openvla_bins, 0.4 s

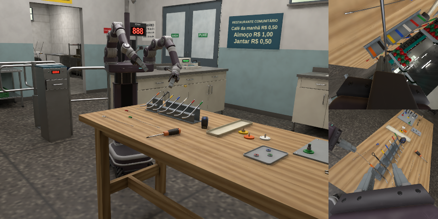R -142 -304 1996, 67 71 -23, -15 -17 -97, 50. L 50 -183 2106, -26 74 -62, 38 -51 -77, 1. Base. Camera 482, 2 -97 -24

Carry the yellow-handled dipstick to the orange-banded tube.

128 128 128 128 128 128 136 107 142 113 133 137 106 0 128 128 128
